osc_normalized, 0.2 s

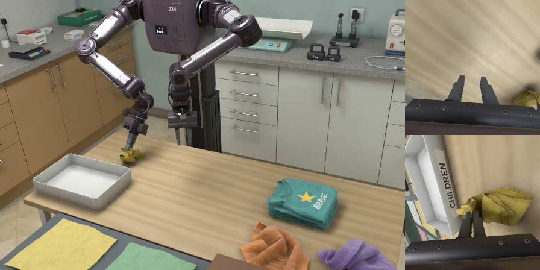R 469 -30 70, 63 -6 -78, -77 7 -63, 3. L 437 232 143, 0 0 -100, 51 -86 0, 32. Base. Camera 1709 1064 985, -76 -45 -47, -48 88 -5

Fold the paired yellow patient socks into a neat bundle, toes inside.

[-0.075, 0.013, -0.011, -0.002, -0.149, -0.051, 0.93, 0.000, 0.000, 0.000, 0.000, 0.000, 0.000, 0.43, 0.000, 0.000, 0.000]
